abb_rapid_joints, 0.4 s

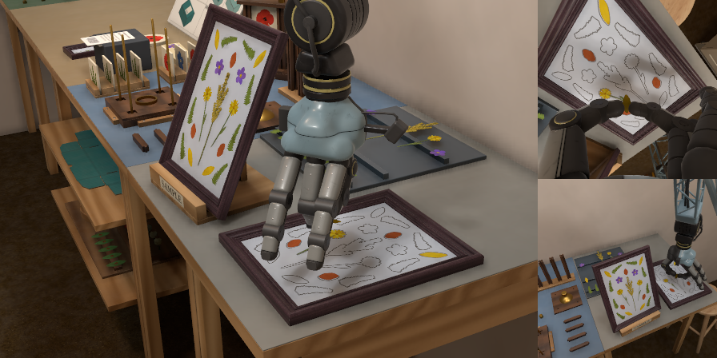R joints -2 47 -24 112 36 29 88, 630 -183 56, -1 -1 -100, -72 -69 2, 6, tips 0 -17 158, 30 117 162, 0 12 160, -30 117 163. Torso joints 619. Camera 252 -1013 560, 30 85 -44, 93 -36 -4
MoveAbsJ [-2.0,47.0,-24.2,112.5,36.4,28.7,88.0], vmax, fine, tool0;
g_MoveTo 5.6;
Set_thumb [0.0,-16.9,157.7];
Set_index [30.3,117.3,162.5];
Set_middle [0.0,12.1,159.8];
Set_ring [-30.3,117.0,162.7];
Set_torso [618.5];

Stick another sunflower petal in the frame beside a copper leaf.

MoveAbsJ [4.7,46.8,-22.3,118.1,40.2,23.5,84.3], vmax, fine, tool0;
g_MoveTo 3.0;
Set_thumb [0.0,-16.0,157.3];
Set_index [30.3,117.4,162.4];
Set_middle [0.0,10.7,159.2];
Set_ring [-30.3,117.1,162.6];
